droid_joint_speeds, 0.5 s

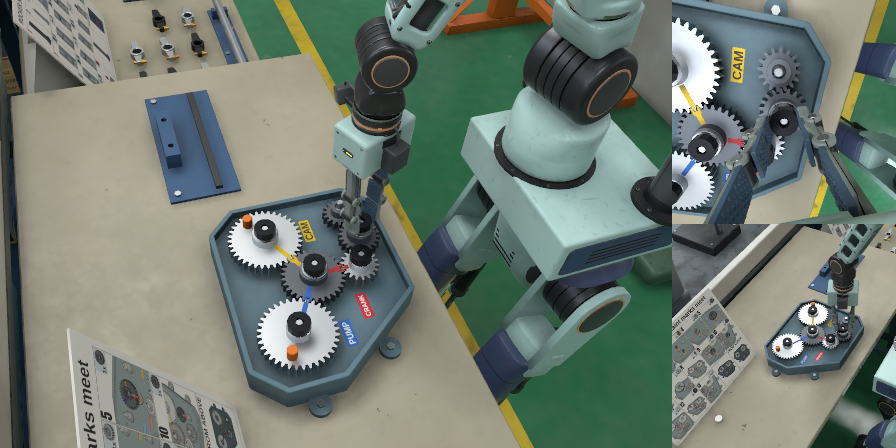R joints -12 9 -20 145 6 26 -127, 299 -32 101, 0 0 -100, -91 -41 1, 31. Torso joints 405. Base. Camera 605 551 828, -27 -60 -75, -94 34 7

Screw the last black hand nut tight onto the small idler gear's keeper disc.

[0.00, 0.00, 0.00, 0.00, 0.00, 0.00, 0.00, 0.87, 0.000, 0.000, 0.000, 0.000]
